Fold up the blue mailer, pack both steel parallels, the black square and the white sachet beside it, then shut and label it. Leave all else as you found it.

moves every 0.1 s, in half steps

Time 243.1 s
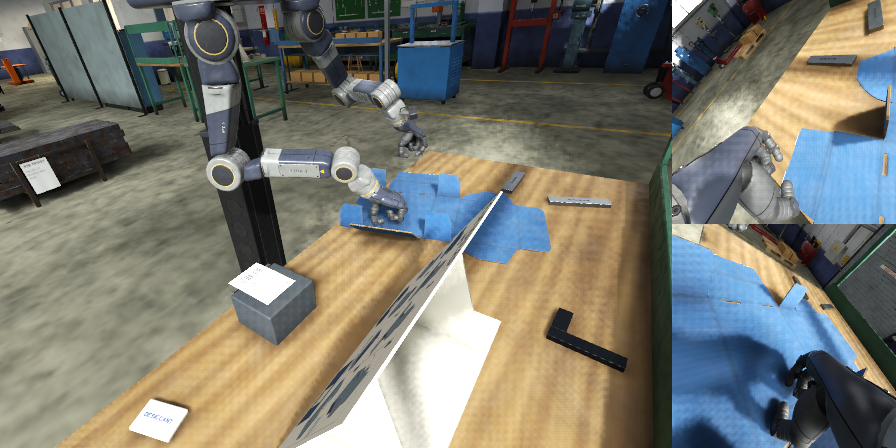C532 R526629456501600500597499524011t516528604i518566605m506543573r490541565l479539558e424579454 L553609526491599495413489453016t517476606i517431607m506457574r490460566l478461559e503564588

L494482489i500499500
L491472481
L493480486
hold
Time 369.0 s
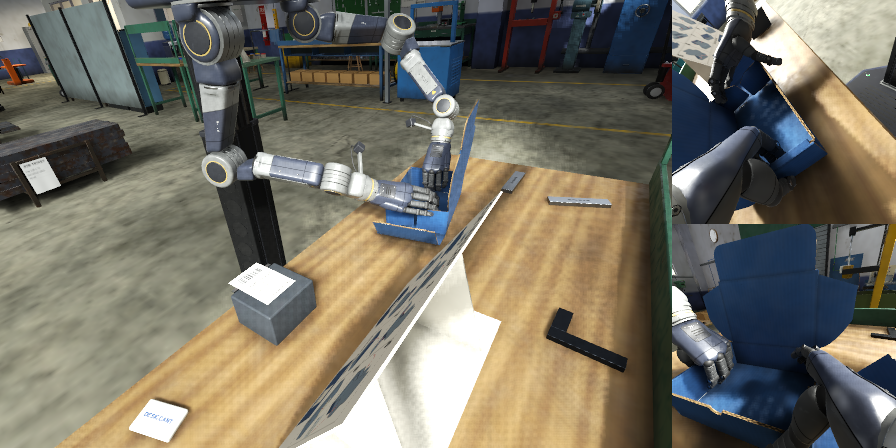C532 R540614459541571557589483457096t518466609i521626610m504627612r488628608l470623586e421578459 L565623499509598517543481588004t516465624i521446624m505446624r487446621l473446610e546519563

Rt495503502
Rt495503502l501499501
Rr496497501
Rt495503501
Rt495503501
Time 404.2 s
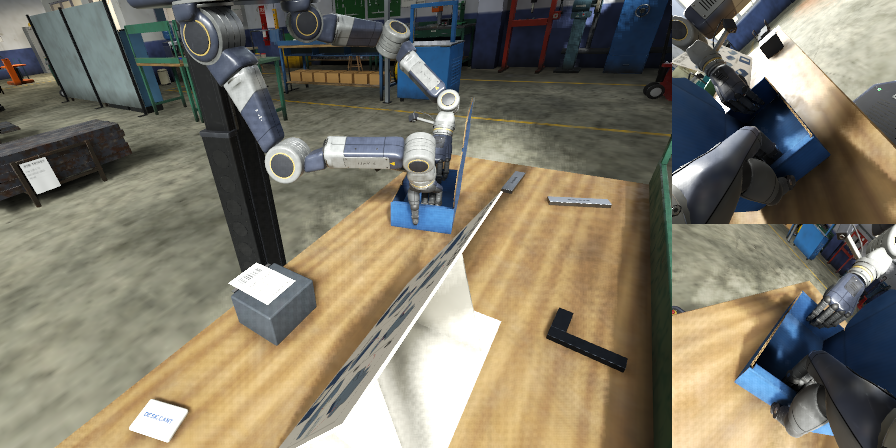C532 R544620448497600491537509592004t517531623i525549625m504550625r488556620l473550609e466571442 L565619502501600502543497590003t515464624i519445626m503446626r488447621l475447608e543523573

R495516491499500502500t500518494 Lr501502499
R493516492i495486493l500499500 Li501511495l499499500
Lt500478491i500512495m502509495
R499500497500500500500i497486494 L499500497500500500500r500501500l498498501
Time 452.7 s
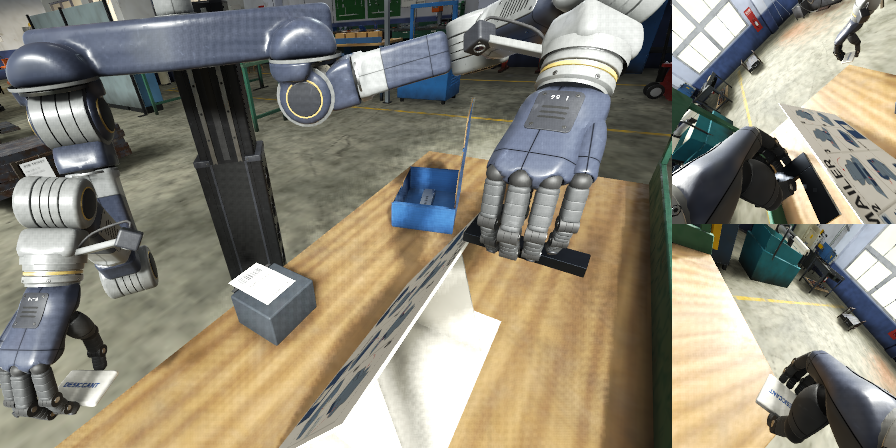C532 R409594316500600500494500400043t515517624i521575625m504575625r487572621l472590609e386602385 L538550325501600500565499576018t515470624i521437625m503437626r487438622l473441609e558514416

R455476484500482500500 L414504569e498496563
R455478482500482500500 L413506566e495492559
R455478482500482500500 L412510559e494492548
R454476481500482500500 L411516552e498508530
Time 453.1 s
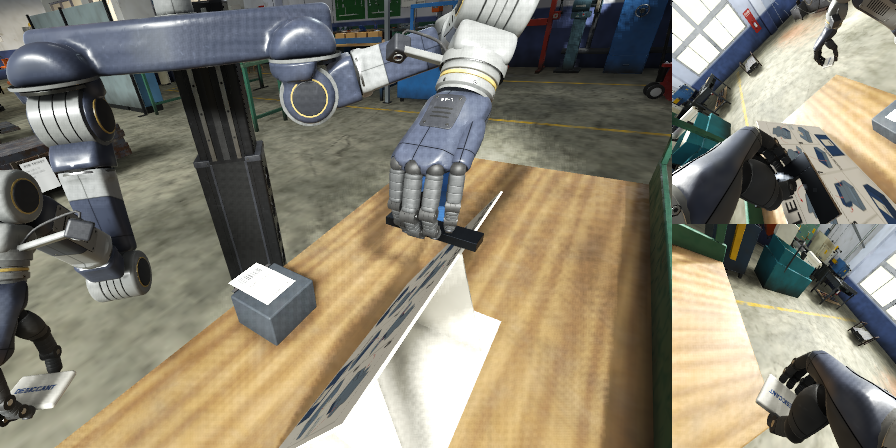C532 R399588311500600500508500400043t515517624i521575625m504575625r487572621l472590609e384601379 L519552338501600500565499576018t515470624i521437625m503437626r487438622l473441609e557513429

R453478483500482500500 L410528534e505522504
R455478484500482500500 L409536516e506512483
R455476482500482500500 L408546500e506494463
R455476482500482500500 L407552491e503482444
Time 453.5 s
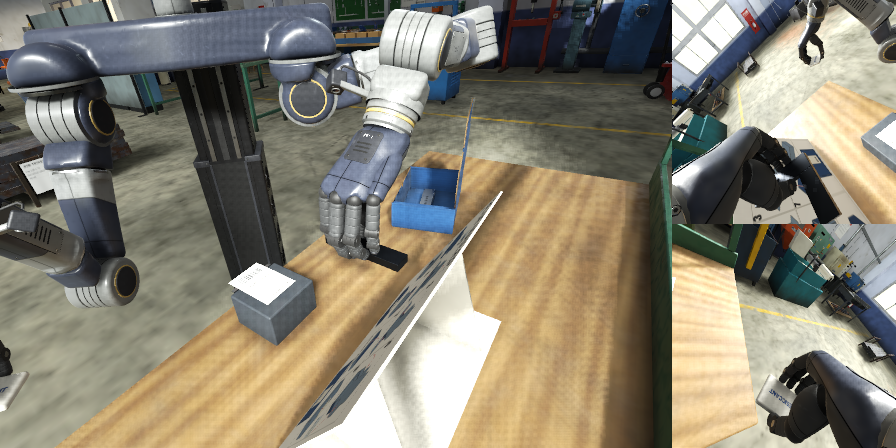C532 R390583307500600501522501403043t515517624i521575625m504575625r487572621l472590609e382598371 L499562340501600500565499576018t515470624i521437625m503437626r487438622l473441609e558515426

R455476482498480499500 L406554489e503498425
R455478484498480499500 L406554489e501512410
R455476484500482500500t499513498m501495498 L406554489e492510400
R459478484500484500500e455478469 L415550490e489524403
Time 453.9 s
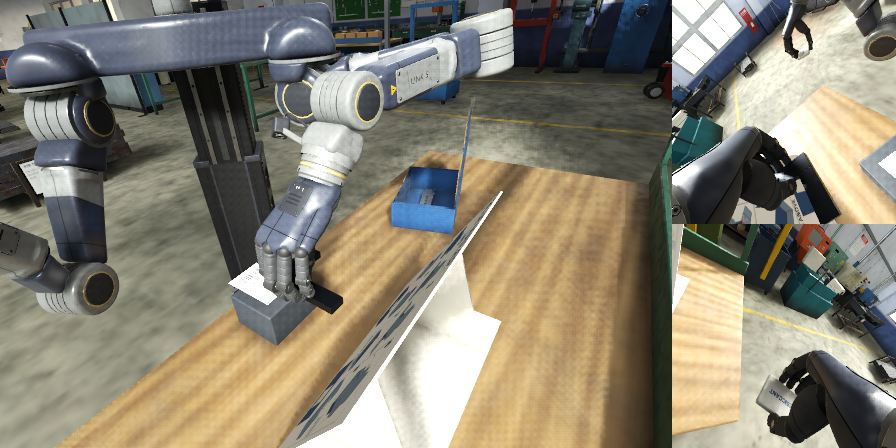C532 R380578303500600500537500407043t515517624i521575625m504575625r487572621l472590609e378593363 L479575337501600501565499576018t515470624i521437625m503437626r487438622l473441609e558515407

R473486492500490500500e458488486 L446528493e491528437
L480506500e497516477
Le501502498
hold
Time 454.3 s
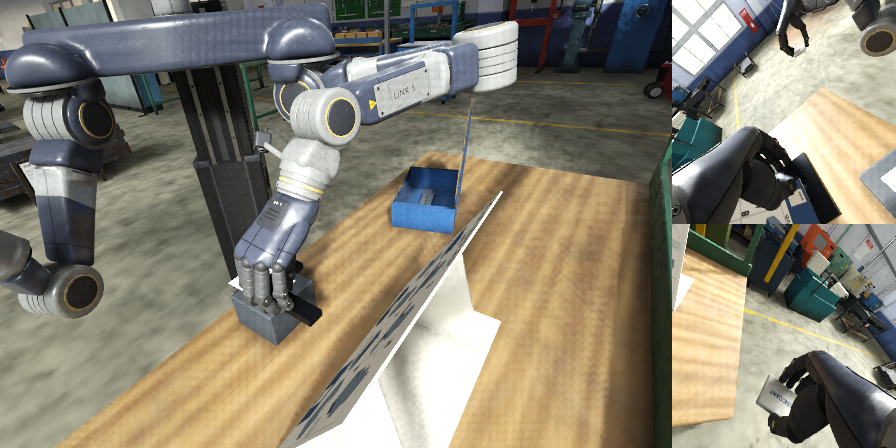C532 R378577302500600500539500408043t514517624i521575625m505575625r487572621l472590609e373592361 L474577337501600500565499576018t515470624i521437625m503437626r487438622l473441609e557519399

hold
hold
L498498499
L498500499t502465484
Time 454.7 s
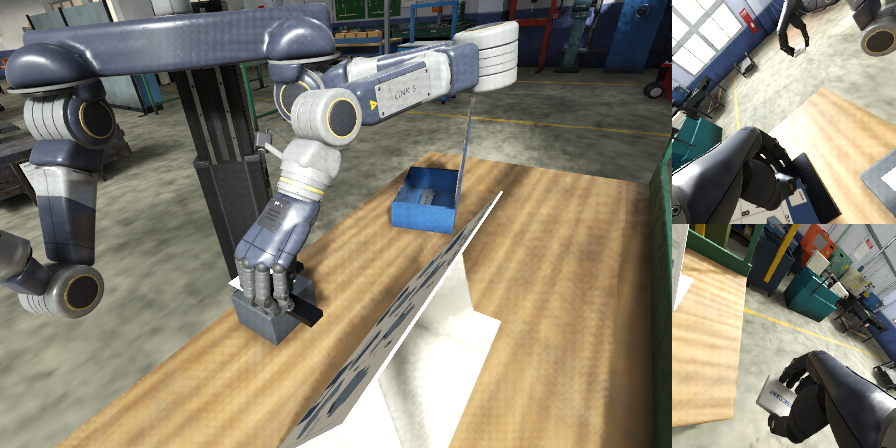C532 R378578302500600500539500408043t514517624i521575625m505575625r487572621l472590609e373592361 L474577336501600500565499576018t515470624i521437625m503437626r487438622l473441609e557519399

Rt501513498i500492499
hold
hold
B499501502
B495503508
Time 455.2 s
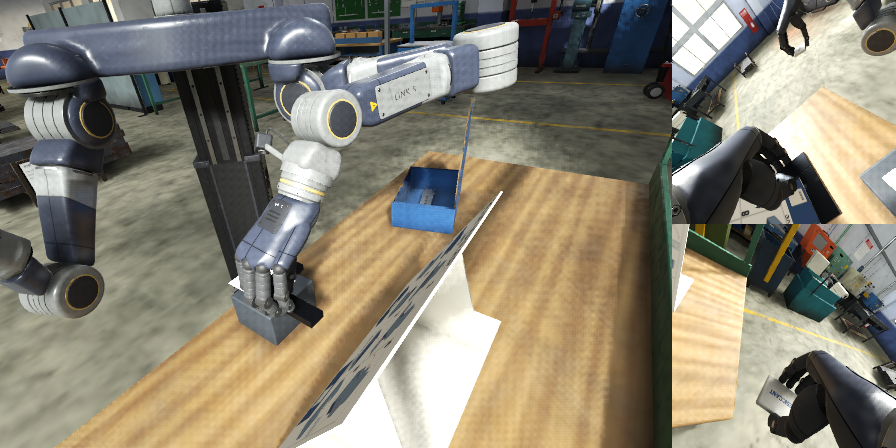C532 R378578302500600500539500408043t514517624i521575625m505575625r487572621l472590609e373592361 L475578336501600500565499576018t515470624i521437625m503437626r487438622l473441609e557519399

B489506517
B483509527
B477512536
Rt502514498 B472514544
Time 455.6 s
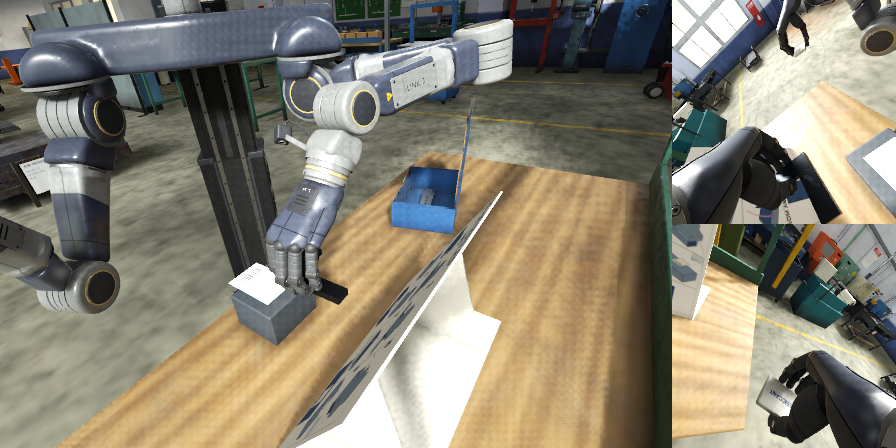C532 R391578306500600500546500411043t514517624i521575625m505575625r487572621l472590609e381592365 L484578347501600501559499581018t515470624i521437625m503437626r487438622l473441609e561519417

B467516552
B463518558
B460520564
B456521569
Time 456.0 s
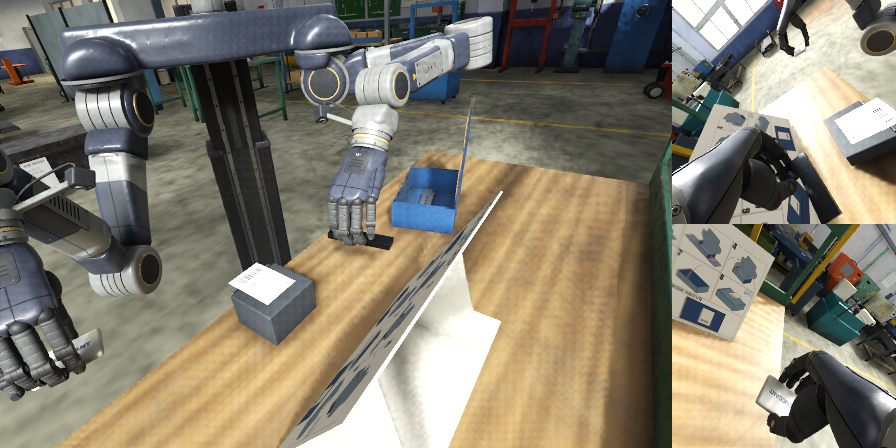C532 R418578318500600500561500421043t515517624i521575626m505575625r487572621l472590609e398592374 L503578375500600501544499590018t515470624i521437625m503437626r487438622l473441609e566519457

B453522574
B451523577
R497498503 B450523579
B449524579
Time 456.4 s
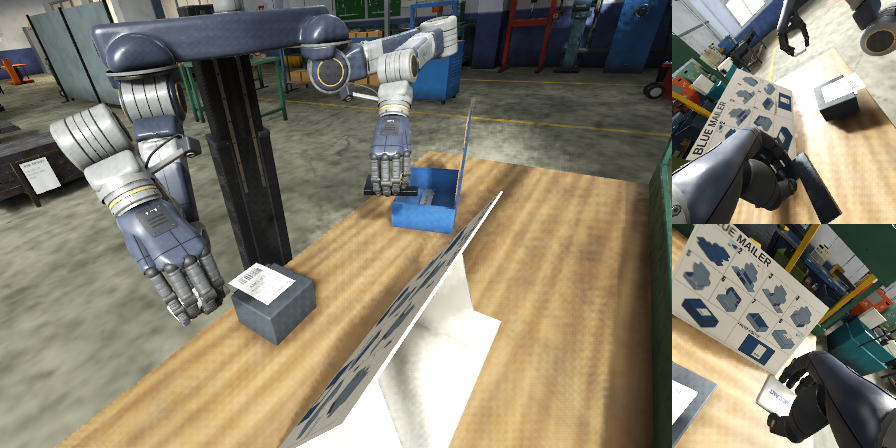C532 R451577342500600500578500437043t515517624i521575626m505575625r487572621l472590609e418592391 L520578417500600501522499598018t515470624i521437625m503437626r487438622l473441609e562519511

B449524579
B450523578
B452522576
B454522572
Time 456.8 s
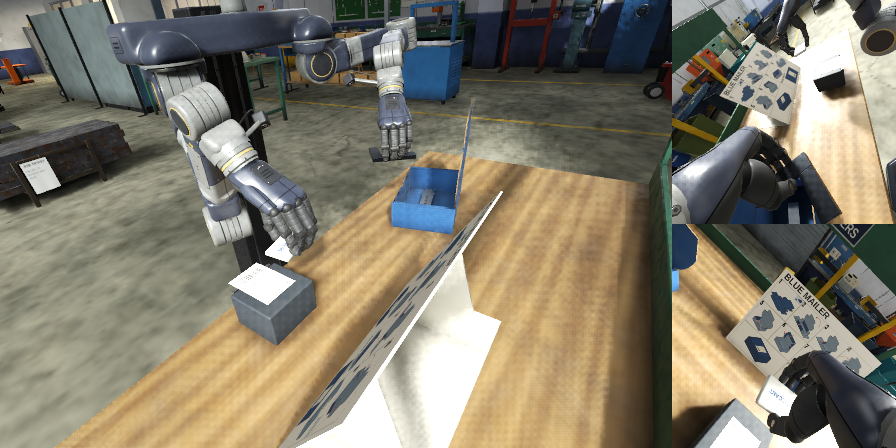C532 R477577373500600500591500458043t515517624i521575626m505575625r487572621l472590609e433592413 L526578463500600500498500600018t515470624i521437625m503437626r487438622l473441609e545519564

L496496498 B457521568
B461519562
B465517556
B469515549
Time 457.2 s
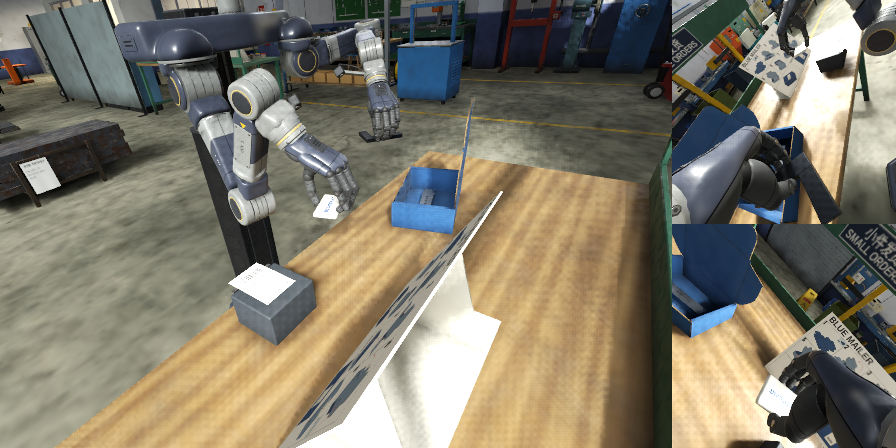C532 R492577403500600500597500476043t515517624i521575626m505575625r487572621l472590609e442592433 L523577500500600500478500598018t515470624i521437625m503437626r487438622l473441609e522519603

B474513541
B480511533
B485508524
B491505515
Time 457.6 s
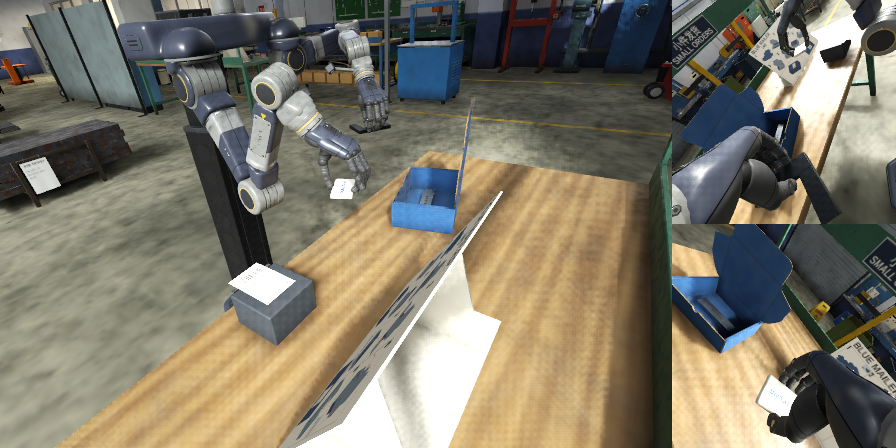C532 R498577420500600500599500487043t515517624i521575626m505575625r487572621l472590609e444592445 L518577520500600500468500595018t515470624i521437625m503437626r487438622l473441609e506519622

hold
hold
hold
hold
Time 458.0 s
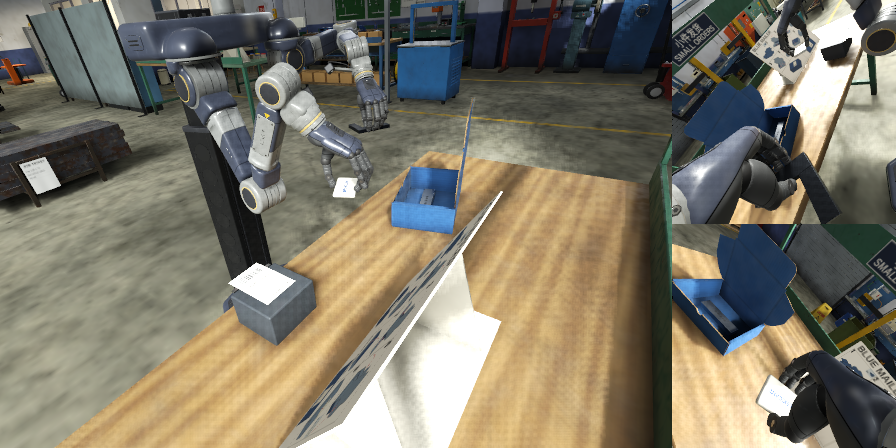C532 R499578420500600500599500488043t515517624i521575626m505575625r487572621l472590609e445592446 L518578521500600501467499594018t515470624i521437625m503437626r487438622l473441609e505519623

hold
hold
hold
hold
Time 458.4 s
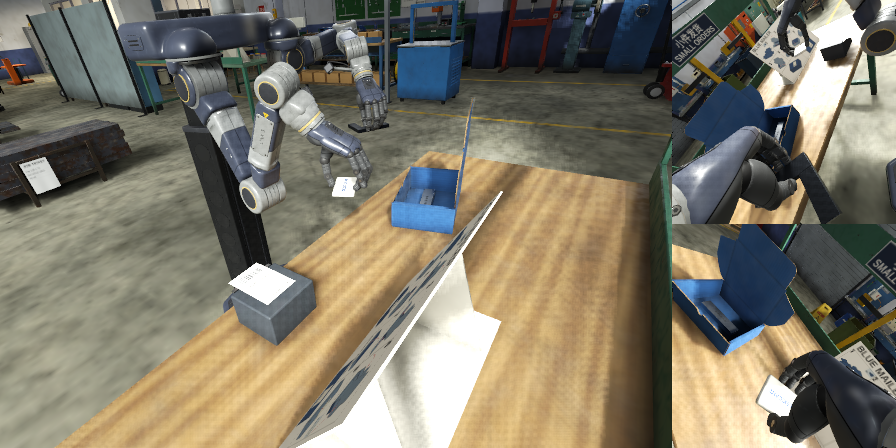C532 R499577421500600500599500488043t515517624i521575626m505575625r487572621l472590609e445592446 L518577521500600501467499594018t515470624i521437625m503437626r487438622l473441609e504519624

hold
L524510467500482500500
L552524433500466500500
L564530417500460500500
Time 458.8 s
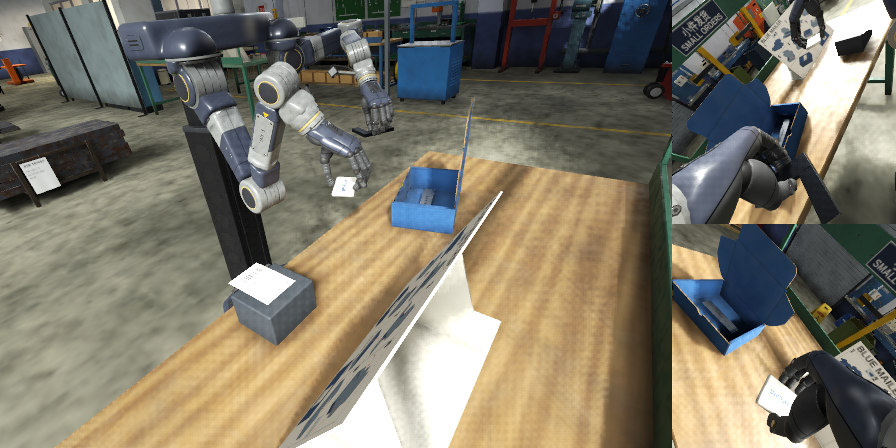C532 R499577421500600500599500488043t515517624i521575626m505575625r487572621l472590609e445592446 L523580514500600501456499590018t515470624i521437625m503437626r487438622l473441609e512519615

L564530417500460500500t502466485m502513494
L562530421499460497500e551518400
L561528422499458497500e542518396
L561528422501458498500e534524395
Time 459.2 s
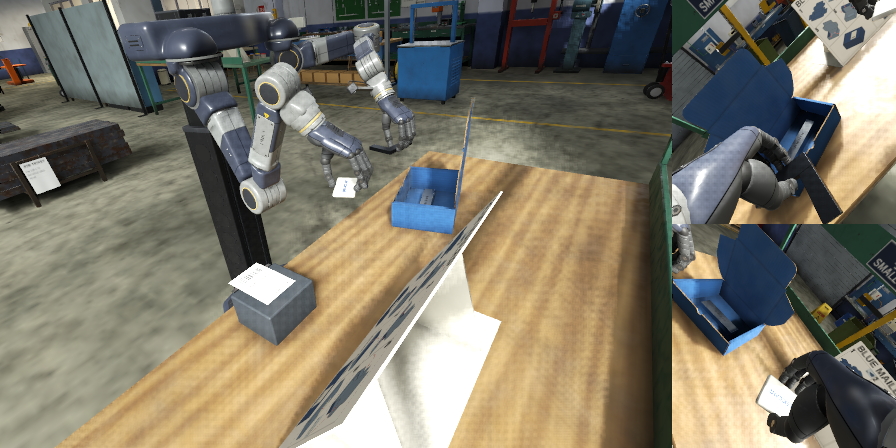C532 R499578421500600500599500488043t515517624i521575626m505575625r487572621l472590609e445592446 L538588496499600501431499572018t516470624i521437625m505438626r487439621l473441609e523523593

L562530421501460498500e525528391
L562532421499460497500e516532391
L561534424499462497500e507530396
L551544440498468499500e499534405
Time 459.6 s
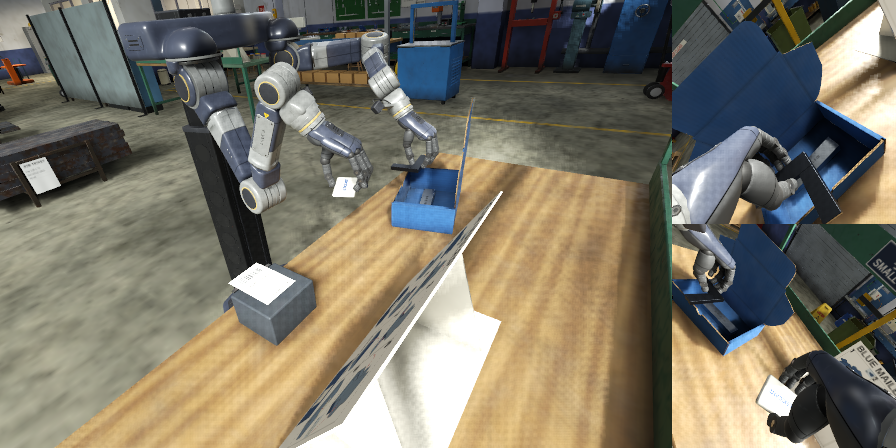C532 R499578420500600500599500488043t515517624i521575626m505575625r487572621l472590609e445592446 L552596479499600501413499549018t516470624i521437625m505438625r487439621l473441609e527529570

L540558455498474499500e493540422
L528576473499484497500e491552443
Rm499495499r500501501 L515584487e490552465
L505562498500498500500e492536483
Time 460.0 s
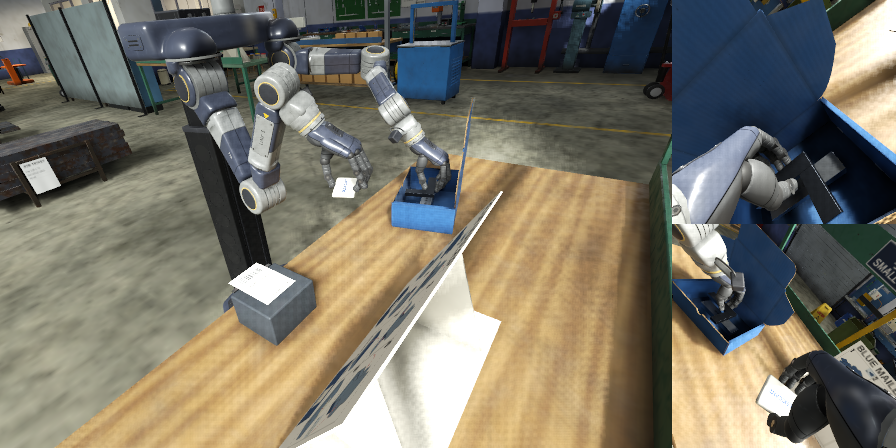C532 R499578420500600500599500488043t515517624i521575626m504575625r487572621l472590609e444592446 L559612472500600501407500537018t516470624i521437625m505438625r487439621l473441609e526539558

L501528503e496520489
Rr501499500 L498512504e498510495
L498510504e498508499
L499506502e498506499
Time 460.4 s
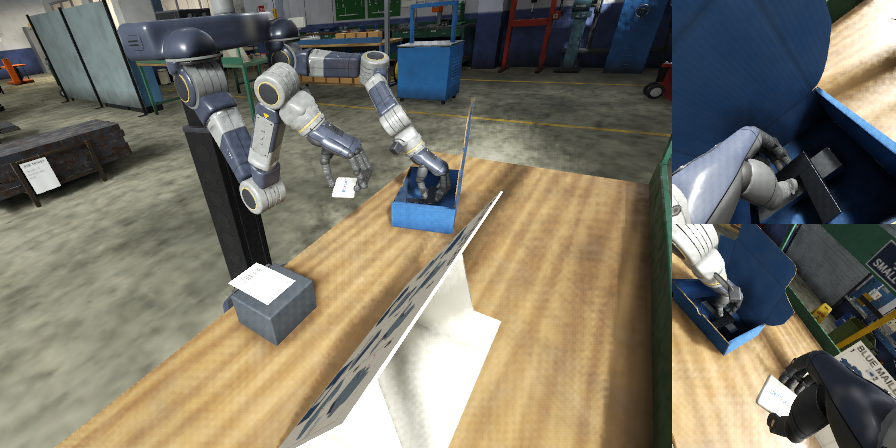C532 R499578420500600500599500488043t515517624i521575626m504575625r488572622l472590609e445592446 L559618472500600501407499537018t516470624i521437625m505438625r487439621l473441609e525542557

Le499502497
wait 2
L499500502t500482494i500510496m500506497r500502499
Lt500499500i500501500m500501500r500501500
Lt500501500i500498500m500498500r500498500l500498500
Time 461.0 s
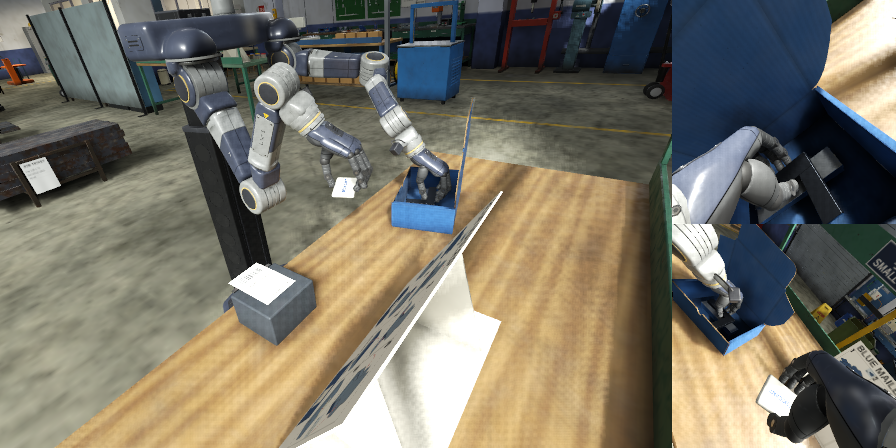C532 R499578420500600500599500488043t515517624i521575626m504575625r488572622l472590609e445592446 L559618472500600500407499537020t516472625i521436625m505437626r487439621l473441609e525542557

Lt500502500i500497500m500497500r500497500l500497500
Lt500502499i500496500m500496500r500496500l500495500
Lt499507499i500492500m500493500r500491500l500491500
Lt499513499i500489500m500489500r500489500l500486500
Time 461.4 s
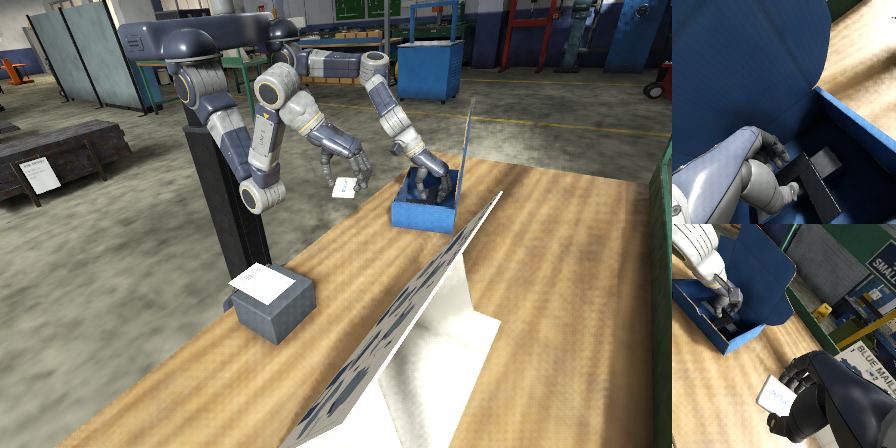C532 R499578420500600500599500488043t515517624i521575626m504575625r488572622l472590609e445592446 L559618472499600501407499537032t516477624i521429625m505431625r487431621l473432610e525542557

Lt499510500i500493500m499491500r500490500
Lt500504500l500491500
Lt500499501
hold
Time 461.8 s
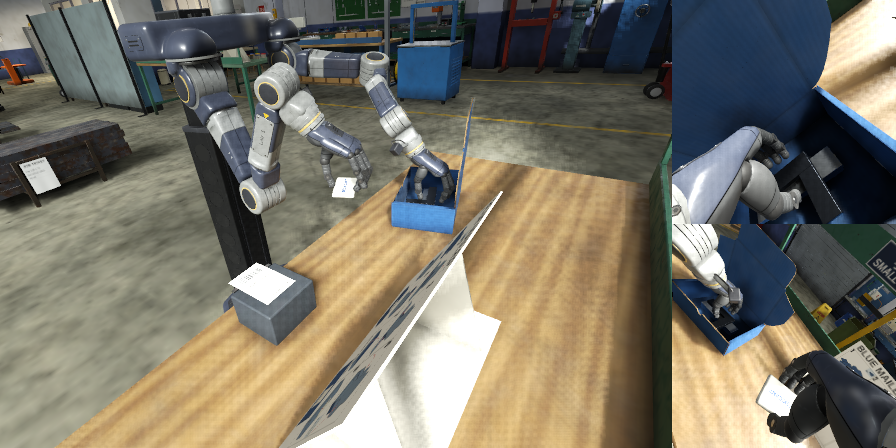C532 R499578420500600500599500488043t515517624i521575626m504575625r488572622l472590609e445592446 L559618472499600501407499537045t515484624i521424625m504423626r487424621l473421610e525542557

hold
L496476505
L491438509499500497500
R515504520500502500500 L489420524499502497500e510454535
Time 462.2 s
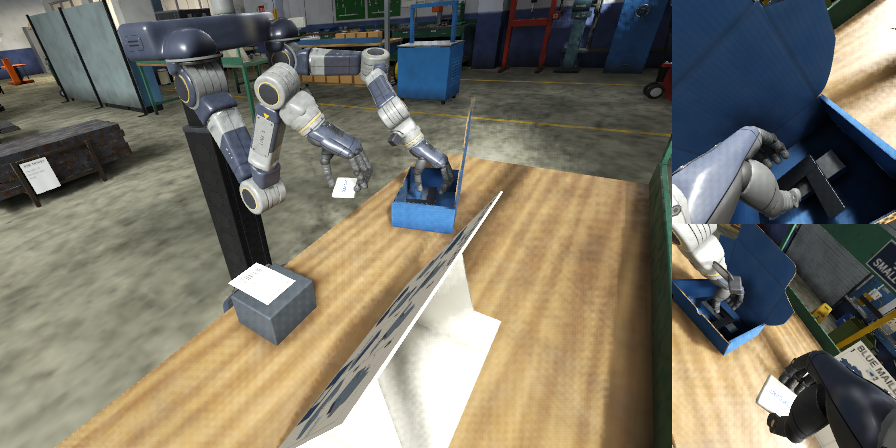C532 R499578421500600500599500487043t515517624i521575626m504575625r488572622l472590609e445592446 L558609473501600500407501537044t515483625i521424625m504423626r487424621l473421610e526539559

R546516549500506500500 L487430543499504497500e510456551
R569524571500510500500 L488450565497506497500e507470571
R576526576498510499500 L490472585496508494500e502480593
R576526574498510499500t500513498i501492499r499499500 L491484599495510491500e494486607
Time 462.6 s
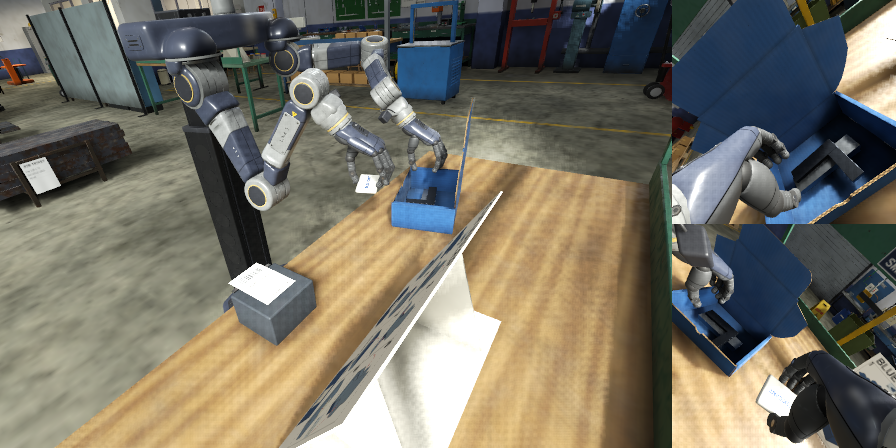C532 R514583435499600500598501481043t515517624i521575626m504575625r488572622l472590609e446594453 L556600488505600498409506542044t515483625i521424625m504423626r487424621l473421610e527531575

R575526573500510500500 L491490603495510491500e483490615
R573524572501510498500 L488494604494510493500e473490617
R573524572499510497500r500497499 L486498603494510493500e463492615
R573526572499510497500 L487500602495512491500e452492612
